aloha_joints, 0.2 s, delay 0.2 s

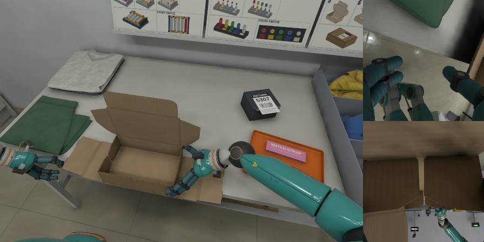R joints 76 82 -66 114 -50 41 23, 445 -124 851, 0 78 -62, -100 -1 -1, 126, tips 0 -87 138, 12 82 142, -12 86 139. L joints 117 108 -134 123 -37 23 -85, 384 299 793, 24 -60 -76, 28 -71 65, 53, tips 0 35 145, 12 -36 147, -12 -35 147. Torso joints 403. Base. Camera 125 -212 1477, 64 14 -76, 20 -98 -1
[2.048, 1.884, -2.334, 2.140, -0.650, 0.395, -1.489, 0.42, 0.000, 0.035, 0.145, 0.012, -0.036, 0.147, -0.012, -0.035, 0.147, 1.320, 1.427, -1.143, 1.990, -0.881, 0.708, 0.406, 1.00, 0.000, -0.087, 0.138, 0.012, 0.082, 0.142, -0.012, 0.086, 0.139, 0.403, 0.000, 0.000, 0.000]

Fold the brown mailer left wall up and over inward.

[2.057, 1.838, -2.116, 2.202, -1.279, 0.672, -0.809, 0.46, 0.000, 0.038, 0.146, 0.012, -0.035, 0.147, -0.012, -0.036, 0.147, 1.320, 1.423, -1.146, 1.990, -0.884, 0.705, 0.406, 1.00, 0.000, -0.083, 0.140, 0.012, 0.076, 0.144, -0.012, 0.085, 0.139, 0.403, 0.000, 0.000, 0.000]
